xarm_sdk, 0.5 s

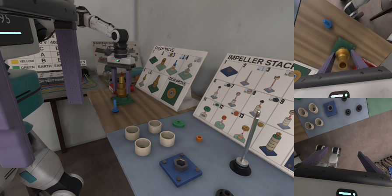R 358 -227 227, 0 0 -100, 0 -100 0, 128. L 374 351 61, 0 0 -100, -90 44 0, 66. Base. Camera 471 -412 330, 4 92 -38, 100 -4 2
right.set_servo_cartesian([357.6, -226.9, 226.7, -179.8, 0.0, -0.1])
right.set_gripper_position(850)
left.set_servo_cartesian([374.4, 350.7, 61.5, 179.7, 0.0, -115.8])
left.set_gripper_position(436)
base.move(0.0, 0.0, 0.0)

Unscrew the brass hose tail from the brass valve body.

right.set_servo_cartesian([357.6, -227.0, 226.7, -179.8, 0.0, -0.1])
left.set_servo_cartesian([375.0, 350.9, 61.8, 179.7, 0.0, -178.3])
